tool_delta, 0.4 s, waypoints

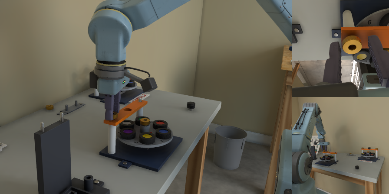R -67 254 620, -1 100 1, 23 -1 97, 34. Base. Camera 367, 2 32 95, 100 -5 0

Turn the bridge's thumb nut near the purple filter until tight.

R488506500501500394500 B500500500
